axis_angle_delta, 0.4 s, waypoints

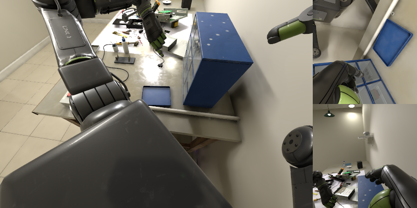R 293 92 1243, 1 81 -59, 87 29 41, 96, tips 15 -12 123, 21 106 124, 4 106 125, -13 107 122, -28 104 102. L 402 469 968, 57 -21 -80, 56 81 18, 66, tips 15 9 124, 15 -100 126, 6 -44 74, -10 -40 66, -22 -39 59. Camera 62 58 1272, 31 42 -85, 80 -60 0

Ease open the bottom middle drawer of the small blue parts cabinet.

right position: 0.0 0.0 0.0; rotation: 0.97 -0.14 0.19 0.1
left position: 1.1 -0.4 -2.5; rotation: -0.76 0.33 0.56 30.3; gripper: 6.6; thumb: 0.0 -0.1 0.1; index: 0.0 -0.2 0.0; middle: 0.0 0.1 0.0; ring: 0.0 0.0 0.0; little: 0.0 0.0 0.0
